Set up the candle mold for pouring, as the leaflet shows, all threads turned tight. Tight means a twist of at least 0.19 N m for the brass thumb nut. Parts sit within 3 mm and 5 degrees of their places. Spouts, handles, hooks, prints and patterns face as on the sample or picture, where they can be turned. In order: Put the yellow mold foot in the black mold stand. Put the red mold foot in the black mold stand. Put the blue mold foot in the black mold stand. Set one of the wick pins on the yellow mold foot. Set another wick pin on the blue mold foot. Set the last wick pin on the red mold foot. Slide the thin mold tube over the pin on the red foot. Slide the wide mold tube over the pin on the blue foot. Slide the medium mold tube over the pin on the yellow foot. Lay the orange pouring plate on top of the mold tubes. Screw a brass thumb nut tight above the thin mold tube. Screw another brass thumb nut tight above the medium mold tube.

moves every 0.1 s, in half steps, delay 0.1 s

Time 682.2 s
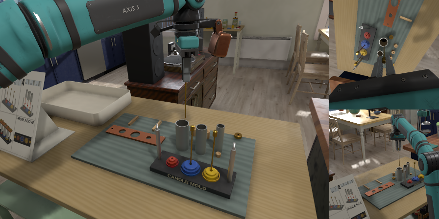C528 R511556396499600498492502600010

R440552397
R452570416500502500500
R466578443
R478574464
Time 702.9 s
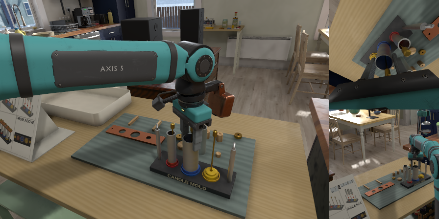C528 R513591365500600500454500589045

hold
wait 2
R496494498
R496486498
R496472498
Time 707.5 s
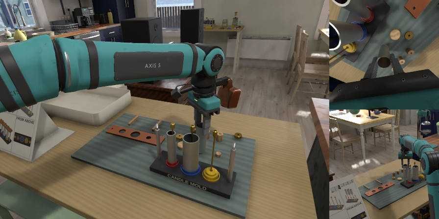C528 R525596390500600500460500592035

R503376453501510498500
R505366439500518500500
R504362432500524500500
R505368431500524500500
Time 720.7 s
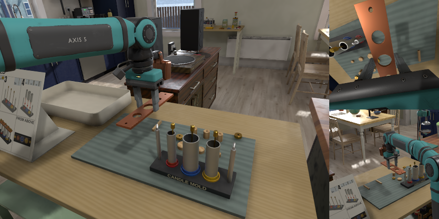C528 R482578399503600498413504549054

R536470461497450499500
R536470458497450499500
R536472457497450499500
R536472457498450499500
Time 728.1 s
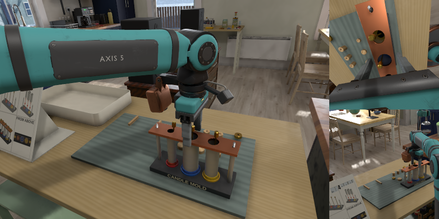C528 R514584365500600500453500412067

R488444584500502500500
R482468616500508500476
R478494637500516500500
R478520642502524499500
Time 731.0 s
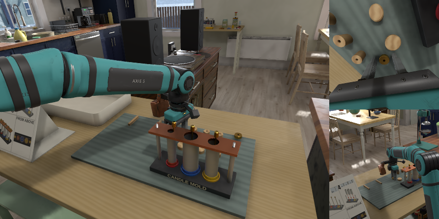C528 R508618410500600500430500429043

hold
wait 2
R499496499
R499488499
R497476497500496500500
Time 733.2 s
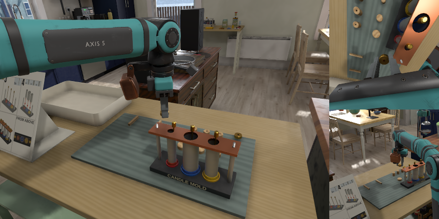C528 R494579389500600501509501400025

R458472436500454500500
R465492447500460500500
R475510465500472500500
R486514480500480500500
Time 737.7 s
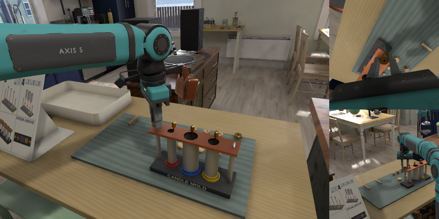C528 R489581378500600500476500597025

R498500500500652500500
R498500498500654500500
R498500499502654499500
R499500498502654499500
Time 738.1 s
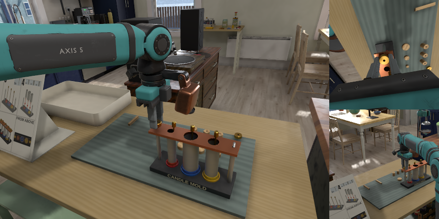C528 R489581378500600500554500584025

R499500498502654499500
R498498499501652498500
R498498499501652498500
R499498498501650498500
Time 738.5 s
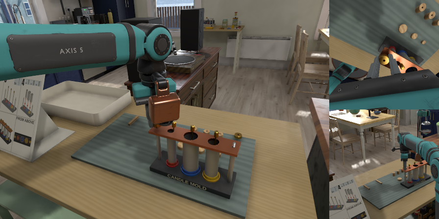C528 R489581378500600500598500518025

R498498498500632498500
R498498498500608500500
R497498499500570500500
hold
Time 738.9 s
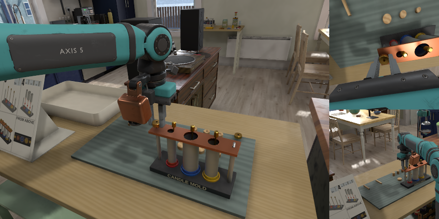C528 R489581378500600500587500450025

hold
hold
hold
hold
R498498497500500500510
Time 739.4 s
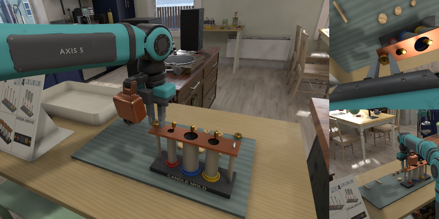C528 R489581378500600500581500441025

R498498497500500500509
hold
R497498500
hold
R497498500
R496496498499486498500
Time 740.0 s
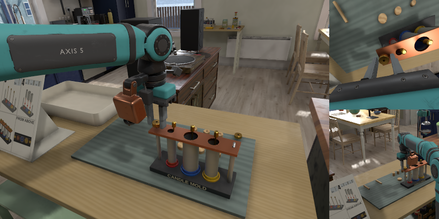C528 R489582378500600500581500441034

R496496498499462498500
R496496498499428498500
R497498499500394500500
R499498498500368500500
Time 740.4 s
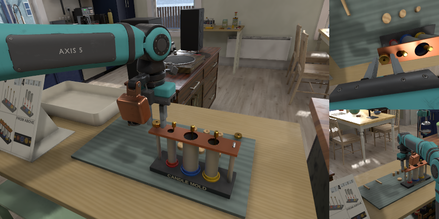C528 R489581378500600500592500461034

R499498498500354500500
R498496498500350500500
R496496498500348500500
R496496499500348500500
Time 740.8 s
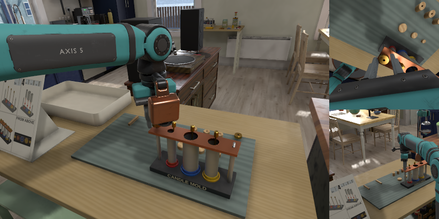C528 R489582378500600500593500536034

R496498498500346500500
R498498499501346498500
R497498500502346499500
R497496499502348499500
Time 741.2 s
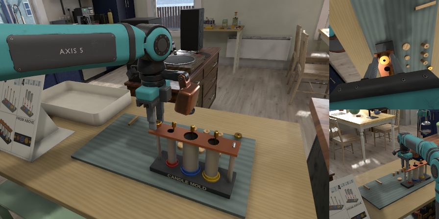C528 R489582378500600500537500593034

R498496499500348500500
R498498498500348500500
R498498498500346500500
R498498499500346500500
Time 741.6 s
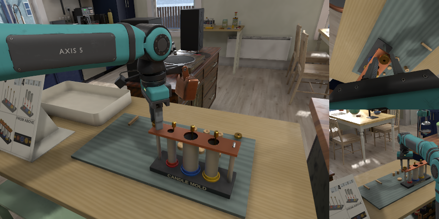C528 R489582378500600500457500590034

R498496499500348500500
R497496500500348500500
R497498499500348500500
R497498499500346500500
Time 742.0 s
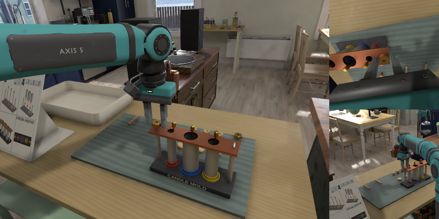C528 R489581378500600500404500529034

R498498498500346500500
R498496498500346500500
R498496498500348500500
R498496499500348500500
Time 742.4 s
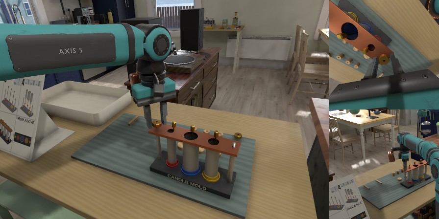C528 R489581378500600500414500449034

R498498499500348500500
R497498500500348500500
R497498499500348500500
R497498499498358501500
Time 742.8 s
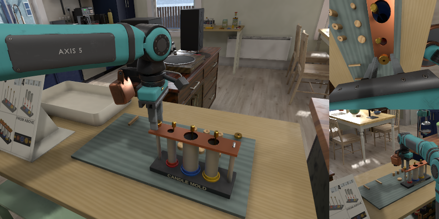C528 R489581378500600500479500402034

R498498498498378500500
R498498498498410500500
R496496499500446500500
R496496499
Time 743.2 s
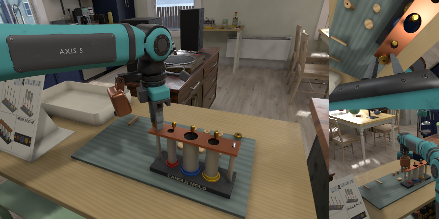C528 R489582378500600500541500409034

hold
R498498499500500500481
hold
hold
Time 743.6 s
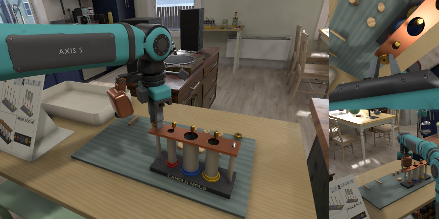C528 R489581378500600500547500412026

hold
R498498499500514500500
R498498499500538500500
R498498499500572500500
R498498499501606498500
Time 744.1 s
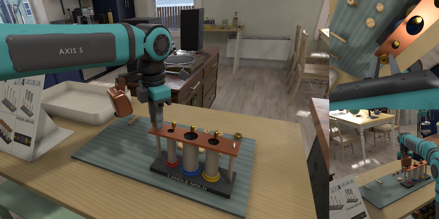C528 R489581378500600500542500409026

R499498497501632498500
R498498498500646500500
R498498498500650500500
R498498498500652500500
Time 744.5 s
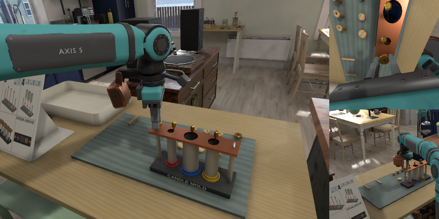C528 R489581378500600500480500402026

R498498496500652500500
R498498497500654500500
R497498497501654499500
R498498496500654500500
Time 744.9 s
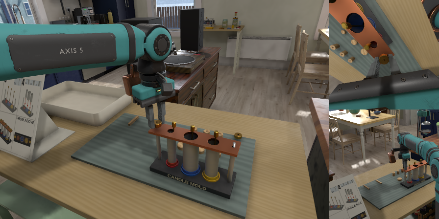C528 R489581378500600500415500448026

R497498497500652500500
R497498495500652500500
R498498496500652500500
R497498497500654500500
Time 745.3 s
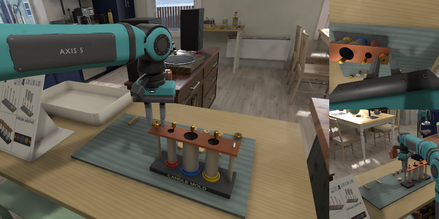C528 R489582378500600500404500527026

R496498497500654500500
R497496497500654500500
R497496498500652500500
R496496498500652500500
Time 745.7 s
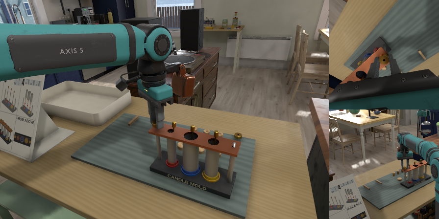C528 R489582378500600500455500589026

R497496497500652500500
R496496498500654500500
R496496499500654500500
R497496497500654500500
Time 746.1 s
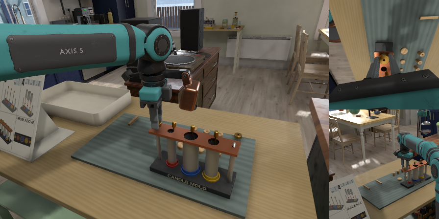C528 R489582378500600500535500594026

R496496498500652500500
R496496499500652500500
R497496498500652500500
R496496498500654500500
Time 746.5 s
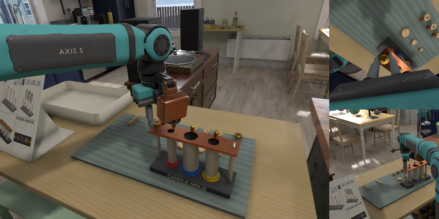C528 R489582378500600500593500538026

R496496499500642500500
R498496498500622500500
R498496499500590500500
hold
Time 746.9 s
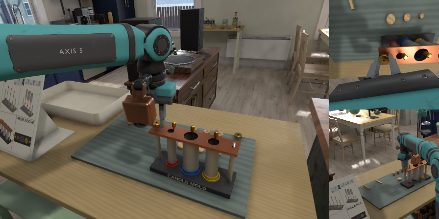C528 R489582378500600500592500462026

hold
R497496499500508500500
hold
hold
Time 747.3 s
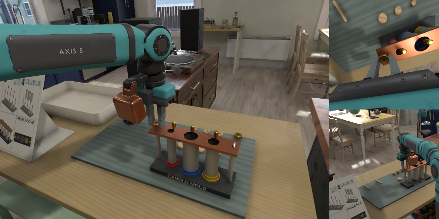C528 R489582378500600500581500442026

hold
R499496498500500500510
R499496498500500500509
hold
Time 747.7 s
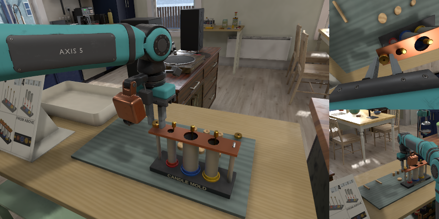C528 R489582378500600500581500441036

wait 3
R496500498502496499500
R496500498502474499500
R496498498500446500500
R497498499499410498500
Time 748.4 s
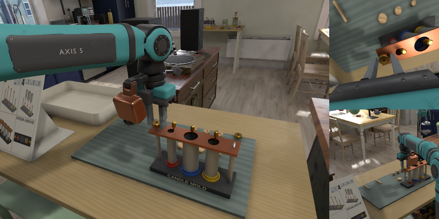C528 R489582378500600500582500443035

R498498501499380498500
R497498499499360498500
R498496499500350500500
R498496498500348500500
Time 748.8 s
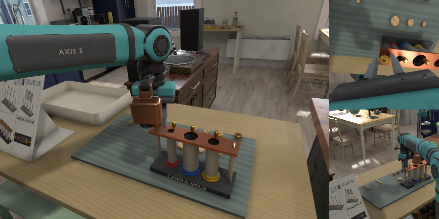C528 R489582378500600500600500496035

R498496500500348500500
R498498499500348500500
R497498498500346500500
R496498499499346499500
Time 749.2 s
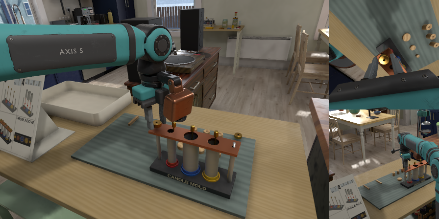C528 R489582378500600500571500570035

R496496498501346497500
R497496499501348497500
R498496498500348500500
R498498498500348500500
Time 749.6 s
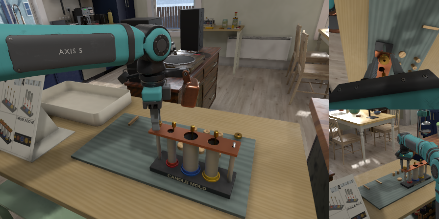C528 R489582378500600500496500600035

R498498500500348500500
R498498499500346500500
R498496499500346500500
R499498498500346500500
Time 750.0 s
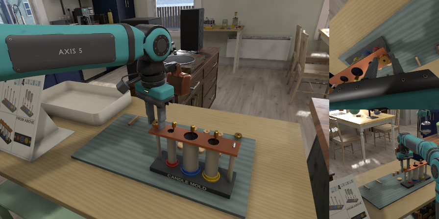C528 R489582378500600500424500565035

R497498499500348500500
R498498499500348500500
R498496498500348500500
R498496498500346500500
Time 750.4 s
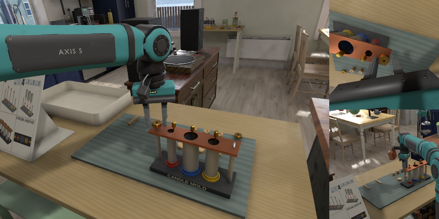C528 R489582378500600500401500488035

R498496499500346500500
R498498499498346499500
R497498500499348499500
R497498500497348500500
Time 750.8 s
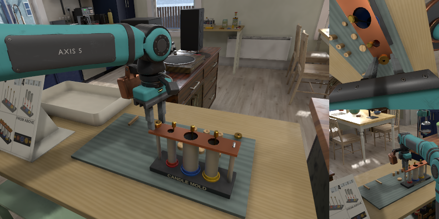C528 R489582378500600500442501419035

R497498499498352501500
R498498498498368500500
R498498498500392500500
R496496499500430500500
